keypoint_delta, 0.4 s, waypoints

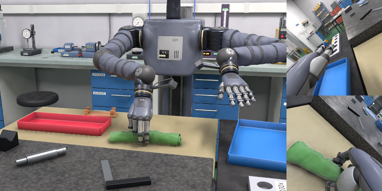R 4 423 1040, 0 100 0, -15 0 -99, 35, tips 15 20 125, 24 70 125, 6 71 125, -10 40 66, -21 39 60. L 279 327 1018, -1 95 -31, 3 31 95, 30, tips 55 -104 75, 27 -143 97, 5 -153 102, -18 -144 98, -40 -122 85. Base. Camera 1238, 0 26 97, 100 1 0

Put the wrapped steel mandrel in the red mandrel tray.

R500501500497499477504499523t500508500i500493500m501494500r500500500l501500499 L500500500500502504500499495t500500500i500500500r500500500l500500500 B500500500
